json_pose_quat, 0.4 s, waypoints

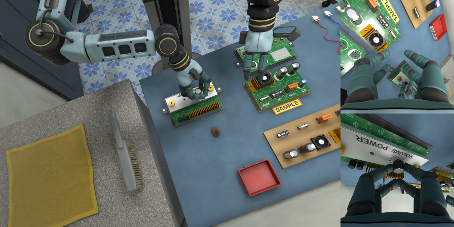R 464 30 64, 40 32 -86, -57 82 4, 15, tips 18 -13 129, 19 18 131, -19 5 127, -19 -4 127. L 463 197 126, 44 -3 -90, 78 -48 39, 28, tips 19 22 131, 19 -22 131, -19 -22 131, -19 22 131. Base. Camera 731 -40 660, -35 -7 -93, 19 97 -14
{"right": {"position": [0.464, 0.030, 0.064], "rotation": [0.245, -0.281, 0.923, 0.096], "gripper": 0.015, "thumb": [0.018, -0.013, 0.129], "index": [0.019, 0.018, 0.131], "middle": [-0.019, 0.005, 0.127], "ring": [-0.019, -0.004, 0.127]}, "left": {"position": [0.463, 0.197, 0.126], "rotation": [0.126, 0.841, 0.493, 0.186], "gripper": 0.028, "thumb": [0.019, 0.022, 0.131], "index": [0.019, -0.022, 0.131], "middle": [-0.019, -0.022, 0.131], "ring": [-0.019, 0.022, 0.131]}, "base": [0.000, 0.000, 0.000]}

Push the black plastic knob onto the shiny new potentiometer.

{"right": {"position": [0.464, 0.030, 0.062], "rotation": [0.246, -0.281, 0.923, 0.096], "gripper": 0.025, "thumb": [0.018, -0.019, 0.129], "index": [0.019, 0.024, 0.131], "middle": [-0.019, 0.017, 0.128], "ring": [-0.019, -0.016, 0.127]}, "left": {"rotation": [0.126, 0.841, 0.492, 0.186], "gripper": 0.029}}
